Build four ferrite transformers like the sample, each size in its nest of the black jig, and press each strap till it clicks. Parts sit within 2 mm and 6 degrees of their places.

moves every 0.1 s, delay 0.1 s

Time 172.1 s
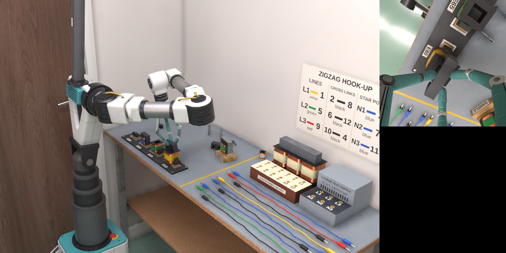C525 R479731707519598496578487561026t500482701i517511700m482509700e508660633

hold
R497499500
R497499499
R497499499500500500500
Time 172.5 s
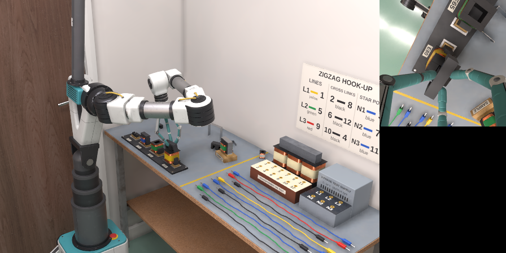C525 R479731707519598496579487561026t500482701i517510699m482509700e508660632

R501499499501500505500
R504500499501500510500
R507501499502499515500
R508502499502499516500
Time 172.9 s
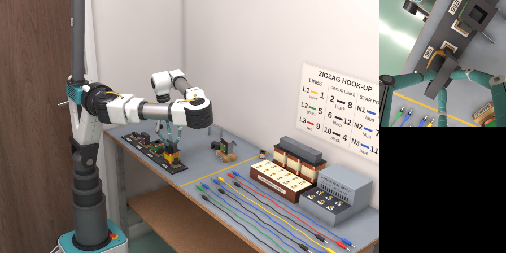C525 R480731706510599497579494561026t500482701i516510699m482509700e506663627

R506505501502499512500
R503509501
R501511502500500502500
R499510501
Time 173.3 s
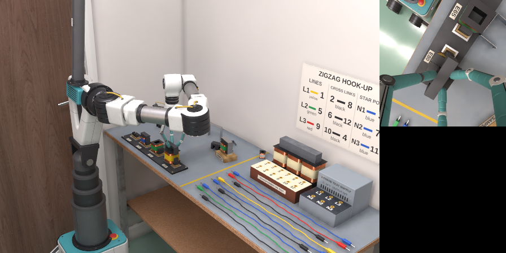C525 R481734707499600499579501561026t500482701i516511699m482509700e504666622

R499509501
R498508500
hold
R499502500
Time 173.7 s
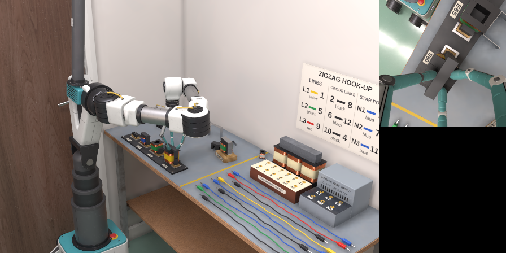C525 R481737707499600499579501561026t500481701i516510699m482509700e504667622

R499500501500499500500
Ri501499500m501501500
Ri502498500
Rt500508498i502497500m501501500
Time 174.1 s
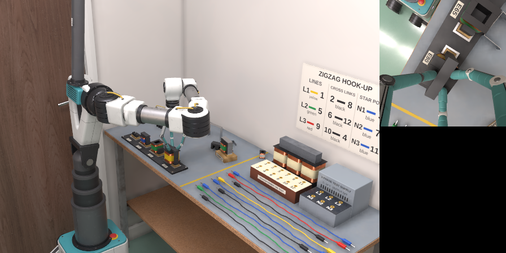C525 R481738707499600499579502562026t500482700i517512700m483511700e504667622

Ri502495500m501498499
Rt500503499i501497500m500499500
R499499501t500500499i499500500
R499498500t500499500i501501500m499500500
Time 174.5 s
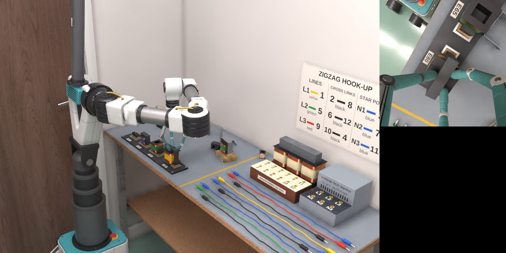C525 R481738707499600499579502562027t500482700i518512700m483512700e504667622

Rt500499500m498501500
R499493500500501500500t500499500i503502500m497502500
R499487501500502500500t500498500i503502500m497502500
R501482501500507499500t500490499i507503500m493503500
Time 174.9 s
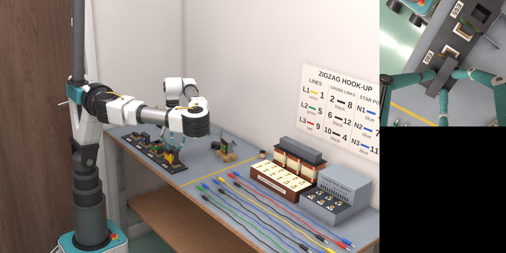C525 R481737707499600499579502561032t500480700i520513700m480513700e504667622

R505482502500515499500t500485499i511505500m489505500e498493495
R511484502500522499500t500486500i512506500m488506500e497493495
R517488503500527499500i507503500m493503500e497496494
R521491504500530499500e497497494
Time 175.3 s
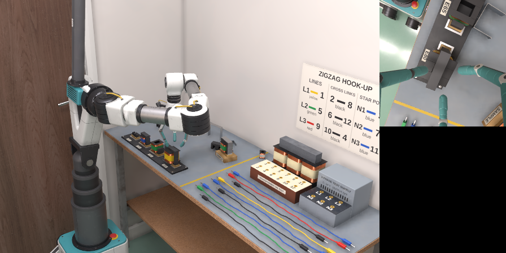C525 R484732707500600499588501547061t500463700i532519700m468519700e504665622

R523493505501532499500e497499496
R525494505501534499500e497499496
R527496506501535499500e498500496
R528497506501537499500e498499496
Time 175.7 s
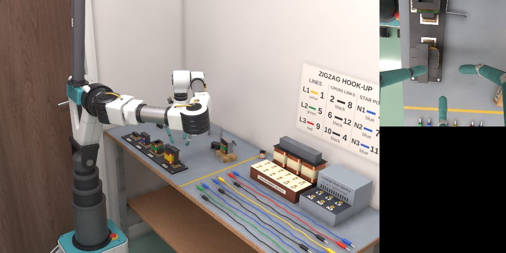C525 R492730709500600500599500512063t500462700i533519700m467519700e504664622

R529498506501538499500
R530498506501539499500
R531498506501540499500
R531498506501541499500
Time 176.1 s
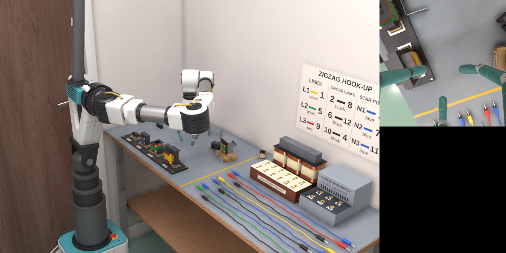C525 R502729710501600500595500469063t500462700i533519700m467519700e504663622

R531498506501541499500
R531499506501541499500
R531499506502541499500
R531499506502541499500e502499505
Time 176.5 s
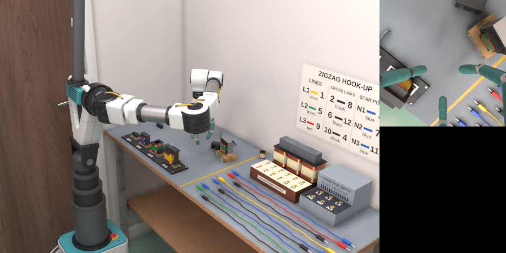C525 R513729712501600501571500429063t500462700i533519700m467519700e505664623

R531499506502541499500e502497505
R532498506502541499500
R532498506502541499500
R531498506502541499500
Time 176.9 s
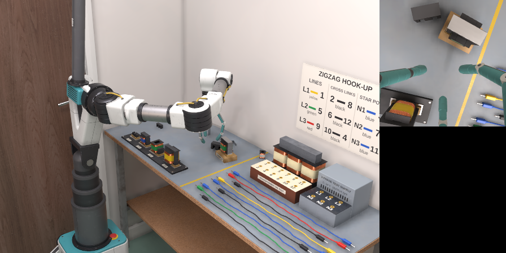C525 R524729714502600502531501405063t500462700i533519700m467519700e505663625

R531499506502541500500
R531499506502541500500
R531499506502541500500
R531498506502541500500
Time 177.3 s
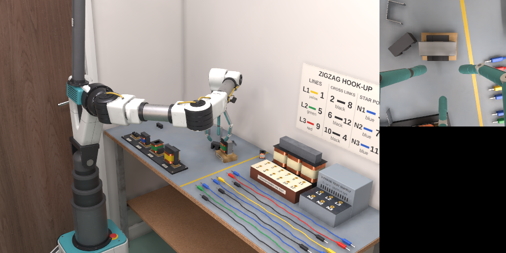C525 R535729716503600503484503401063t500462700i533519700m467519700e507663628

R531498507502541500500e504498511
R532498506502541500500e504497512
R531498506503541500500
R531498506503541500500
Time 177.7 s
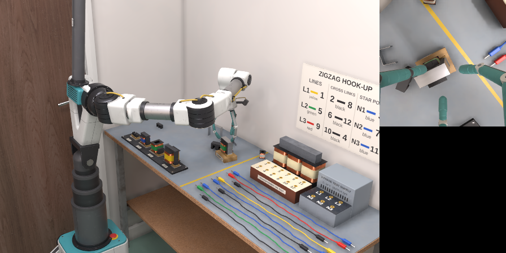C525 R545729718504600504441505419063t500462700i533519700m467519700e509663633

R531499506503541500500
R531499506503541500500
R531499506503541500500
R531499506503541500500
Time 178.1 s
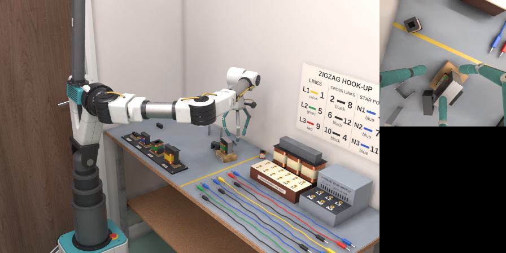C525 R556729720505600505411507455063t500462700i533519700m467519700e510662637

R531499506503541500500
R533500506503538501500
R535502507502534501500
R538507508502525500500
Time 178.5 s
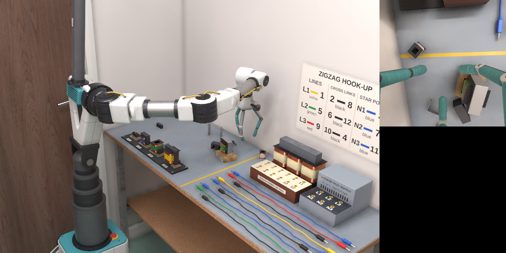C525 R567729722506600505400506499063t500462700i533519700m467519700e512663644

R541515508501515499500
R538524507
R530533506
R519534504
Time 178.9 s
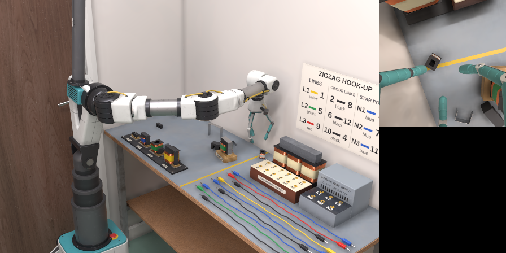C525 R581735725507600505402506516063t500462700i533519700m467519700e514665654

R510531502
R504522501
R500512501
hold
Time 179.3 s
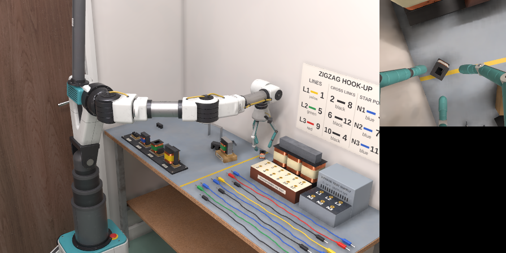C525 R585745725507600505402506516063t500462700i533519700m467519700e514670659

R498500500500500500500
hold
hold
Ri494496500m506496500
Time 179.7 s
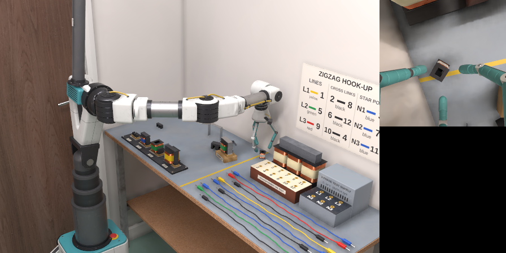C525 R585746725507600505402506516063t500462700i533519700m467519700e515670659

Ri495497500m505497500
Ri495497500m505497500
Ri495497500m505497500
Ri495497500m505497500
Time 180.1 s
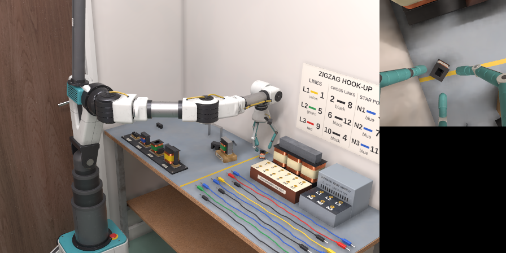C525 R585746725507600505402506516054t500462700i527516700m473516700e514670659

Ri495497500m505497500
Ri495497500m505497500
Ri495497500m505497500
Ri496498500m504498500
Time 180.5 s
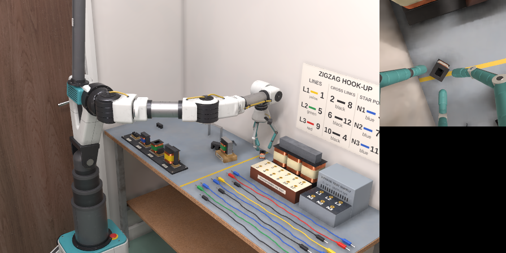C525 R585746725507600505402506516044t500462700i520512700m480512700e515670659

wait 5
R498498500
hold
hold
R497503500
R496509501
R496515501e500506502
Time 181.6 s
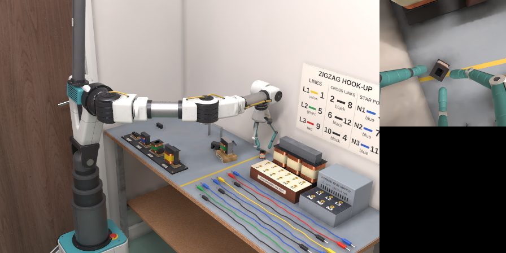C525 R585746725507600505402506516039t500462700i518510700m483510700e514670659

R497516500
R497515500
R498513500
R498509500
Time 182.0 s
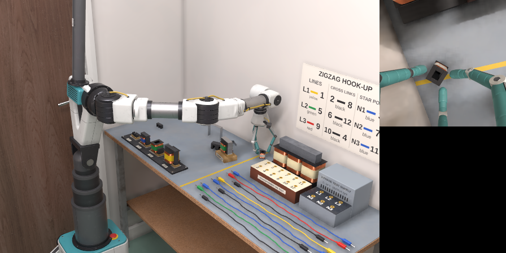C525 R584752725507600505402506516039t500462700i517510700m483510700e515672659

hold
hold
R498499500
hold
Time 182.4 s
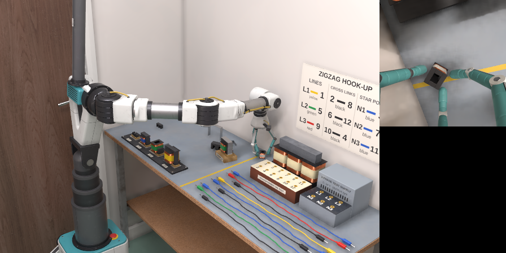C525 R584754725507600505402506516039t500462700i517510700m483510700e515673659

hold
Rt500507499i496498500m504497500
Rt500507499
Rt500506500i496497500m504497500
Rt500504501i495497500m505497500
hold
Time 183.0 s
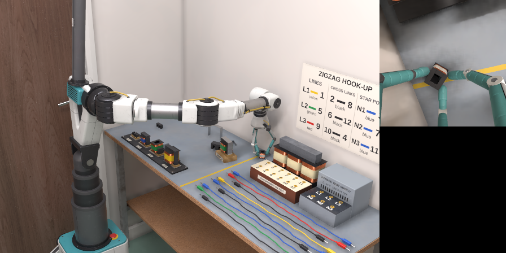C525 R584754725507600505402506516030t500468699i514508700m486508700e515673659

Rt500505500i495496499m505497499
Rt500508499i495495498m506495498
Rt500509498i494494498m506494498
Rt500509498i495493497m505493497
Rt500509498i495492497
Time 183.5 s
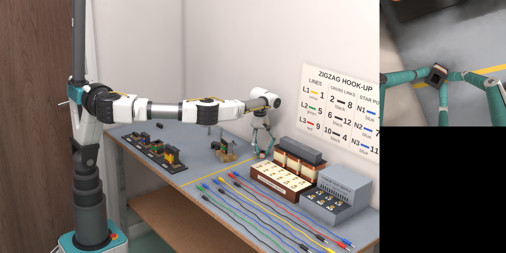C525 R584754725507600505402506516023t500469700i510507700m491507700e515673659

hold
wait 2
R498497500
R498491500
R498482501
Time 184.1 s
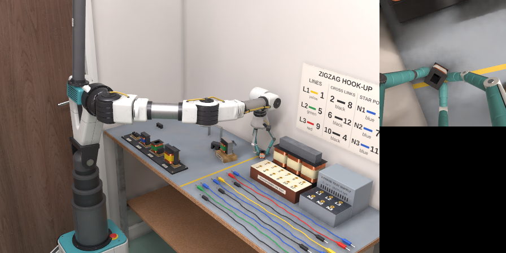C525 R584754725507600505402506516022t500469700i509506699m491506699e515673659

R495471502
R491462504
R483458507500498500500
R473459512499496500500
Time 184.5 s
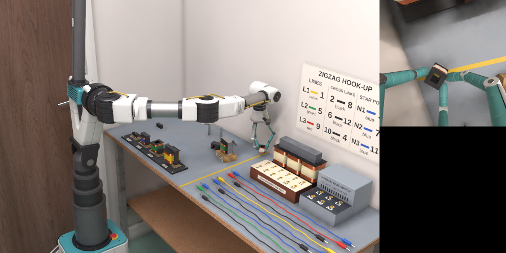C525 R583745726507600505402506516022t500469700i509506699m491506699e514670658

R461467519497487501500
R450477525495478501500
R442487529494470502500
R437493531494466502500
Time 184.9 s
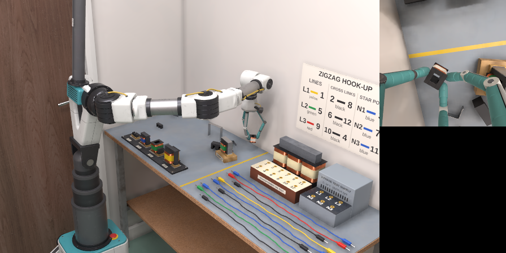C525 R568735734506600502400506495022t500469700i509506699m491506699e514664657

R434496531494465502500
R433498530494464503500
R432499530494464504500e500495518
R432499529494464504500e500495521
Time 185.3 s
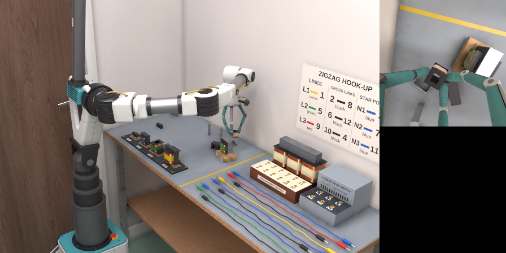C525 R549735742504600498408502461022t500469700i509506699m491506699e514663660

R432498527494465505500
R432498526494465505500
R432498525495465506500
R431499524495465506500
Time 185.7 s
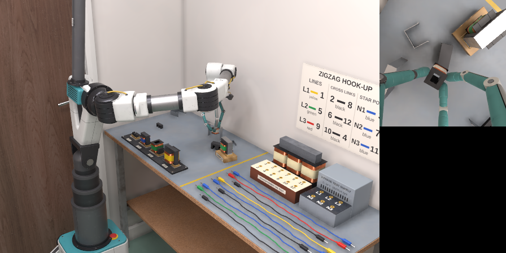C525 R527735751501600492431494428022t500469700i509506699m491506699e514661667

R431499523496465507500
R430499523496465507500
R430499522496465508500
R430499520496465508500
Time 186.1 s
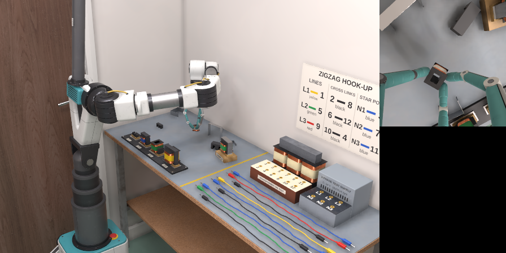C525 R502735759497599486471486405022t500469700i509506699m491506699e513662681

R429499519496465508500
R430499518497465509500
R429499517497465510500
R429498516497465510500e486505542
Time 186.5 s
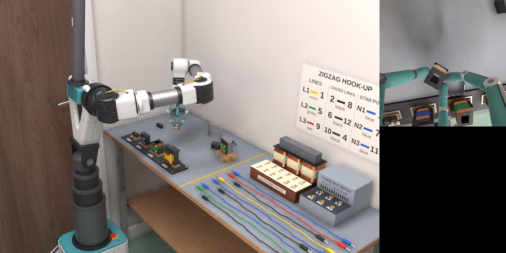C525 R481735765495598481506481402022t500469700i509506699m491506699e511663692

R429499515498466510500e484506542
R428499514498467511500e481508544
R429500513498471510500e480509542
R430501511499477508500
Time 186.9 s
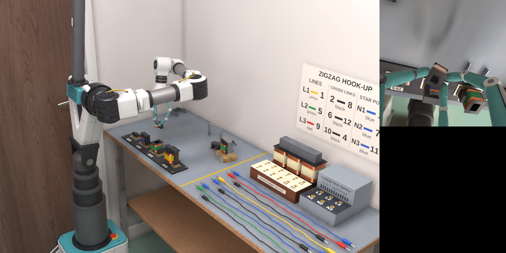C525 R458735769492597475545481413022t500469700i509506699m491506699e505665706

R436504510499486505500
R443508508500493503500
R459513506
R474516503
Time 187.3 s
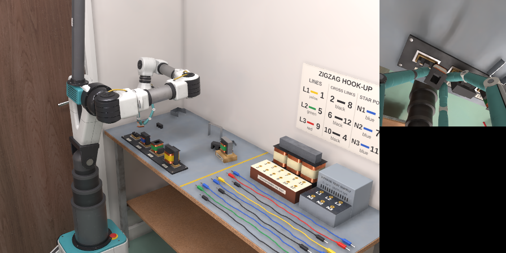C525 R438736772491596473560484422022t500469700i509506699m491506699e498667720

R487512501
hold
hold
R499500500
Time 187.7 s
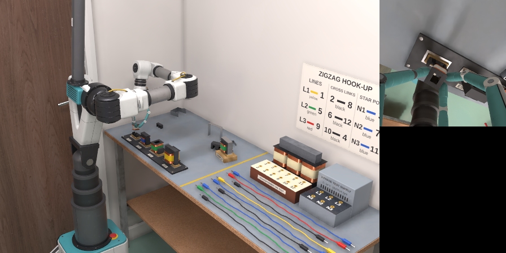C525 R433740773491596473560484422022t500469700i509506699m491506699e496670723

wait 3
R499499501
R499500501
hold
R499500500
hold
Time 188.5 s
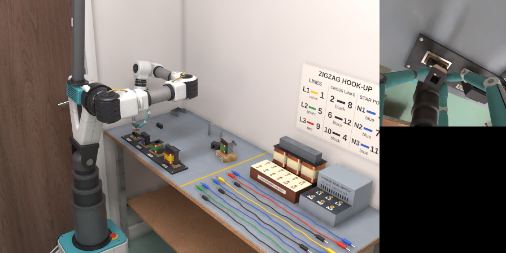C525 R433741773491596473560484422022t500469700i509506699m491506699e496670723

hold
R499501500
R498504500501500499500
R498506499502500499500
R498506499
R498505500
